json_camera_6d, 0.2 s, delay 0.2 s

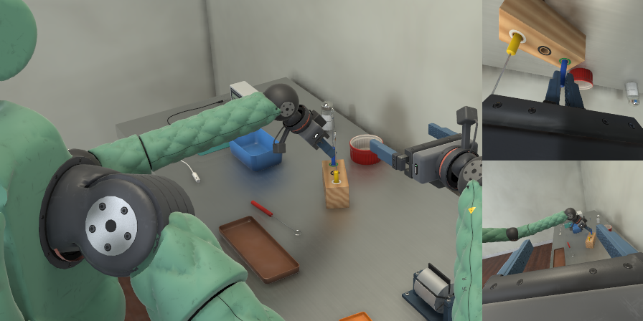R 282 -38 1377, -42 -35 83, 90 -24 35, 110. L 219 -25 2001, 61 54 58, -39 -43 82, 9. Camera 1090, -8 -87 -49
{"right": {"position": [0.282, -0.038, 1.377], "rotation": [-0.075, -0.904, -0.421, 0.904, -0.241, 0.354], "gripper": 0.110}, "left": {"position": [0.219, -0.025, 2.001], "rotation": [-0.686, 0.725, 0.053, -0.389, -0.427, 0.816], "gripper": 0.009}}

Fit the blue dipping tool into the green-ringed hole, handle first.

{"right": {"position": [0.282, -0.038, 1.377], "rotation": [-0.076, -0.903, -0.422, 0.903, -0.242, 0.354], "gripper": 0.110}, "left": {"position": [0.222, -0.005, 2.013], "rotation": [-0.684, 0.727, 0.053, -0.390, -0.427, 0.816], "gripper": 0.000}}
